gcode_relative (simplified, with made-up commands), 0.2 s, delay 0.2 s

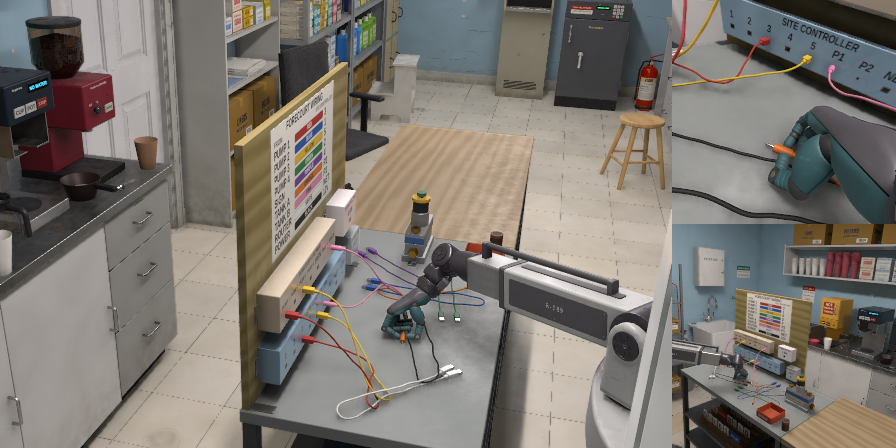R 563 -262 -5, -12 37 -92, 99 15 -7, 0, tips 19 35 101, 19 59 102, 6 35 83, -8 31 75, -18 32 67. Base. Camera 293 1397 1028, 24 -89 -40, -96 -27 2

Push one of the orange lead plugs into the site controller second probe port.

G91 G1 X-0.3 Y0.0 Z-0.6
M100 (thumb) 0.4 1.7 -1.3
M100 (middle) 0.1 -0.2 -2.3
M100 (ring) 0.1 -0.6 -2.0
M100 (little) -0.1 -0.6 -2.6
